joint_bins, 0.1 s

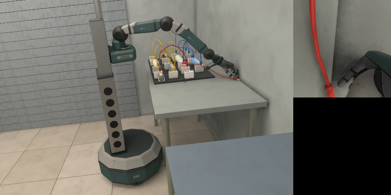R joints 25 76 58 -10 -59, 770 -348 828, 22 -67 -71, 95 32 -1, 14, tips 15 26 125, 16 67 125, 6 44 74. Torso joints 685. Base. Camera -125 -1699 1371, 17 90 -39, 97 -23 -10

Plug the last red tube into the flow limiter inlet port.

128 131 126 128 128 38 128 128 128 128 128 128 128 128 128 128 128 128 128
